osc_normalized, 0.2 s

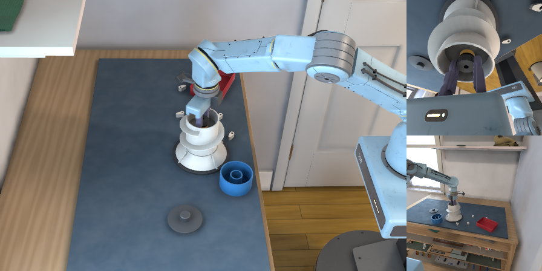R 649 -85 151, 0 0 -100, -49 -87 0, 27. Base. Camera 732 1052 1158, -5 -72 -69, -100 4 4

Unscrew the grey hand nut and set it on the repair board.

[0.022, -0.010, 0.004, -0.001, -0.001, 0.376, 1.00, 0.000, 0.000, 0.000]
